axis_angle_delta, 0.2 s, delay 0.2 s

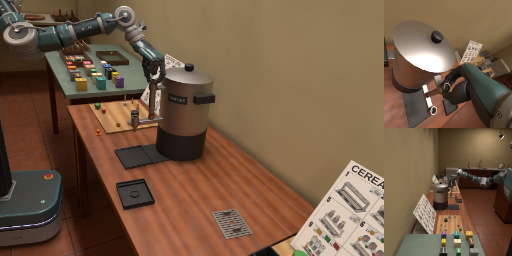R 623 -468 323, 2 -4 -100, 84 -55 3, 14, tips 15 33 124, 23 63 125, 6 62 125, -10 43 56, -22 42 51. Base. Camera 448 -1479 656, 29 85 -45, 96 -27 12

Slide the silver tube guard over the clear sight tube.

position: 0.0 0.0 0.0; gripper: 1.8; thumb: 0.0 -0.2 0.0; index: 0.0 0.2 0.0; middle: 0.0 0.2 0.0; ring: 0.0 -0.1 0.0; little: 0.1 -0.1 0.1
base: 0.0 0.0 0.0
